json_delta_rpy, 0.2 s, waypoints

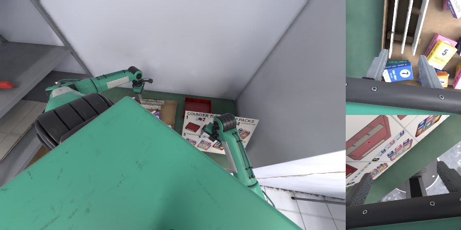R 423 24 1010, 0 0 -100, 0 -100 0, 110. L 418 624 960, 0 1 -100, -84 -54 0, 52. Base. Camera 106 47 1658, 40 33 -85, 64 -77 0

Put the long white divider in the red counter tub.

{"right": {"position": {"x": 0.3, "y": -0.2, "z": -0.2}, "rotation": {"roll": 0.1, "pitch": -0.1, "yaw": 0.0}}, "left": {"position": {"x": 47.4, "y": -25.5, "z": -50.0}, "rotation": {"roll": 0.0, "pitch": 0.0, "yaw": 0.1}, "grip": 0.17}, "base": {"forward": 0.0, "left": 0.2, "turn_left": 0.0}}
